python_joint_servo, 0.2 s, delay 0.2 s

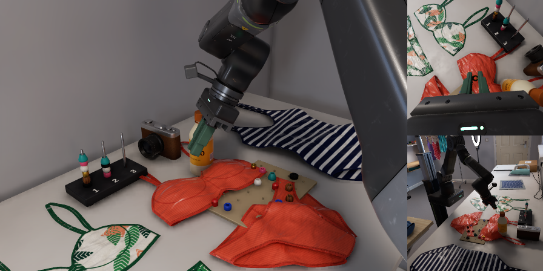R joints 20 55 62 33 66 79, 656 -159 137, 19 46 -87, 92 -39 0, 13. Torso joints 457. Base. Camera 77 274 526, 70 -55 -45, -62 -78 -1
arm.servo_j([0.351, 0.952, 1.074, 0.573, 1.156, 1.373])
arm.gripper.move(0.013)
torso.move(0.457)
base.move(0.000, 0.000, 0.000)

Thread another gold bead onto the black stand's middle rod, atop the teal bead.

arm.servo_j([0.233, 1.017, 0.868, 0.552, 1.181, 1.612])
arm.gripper.move(0.000)
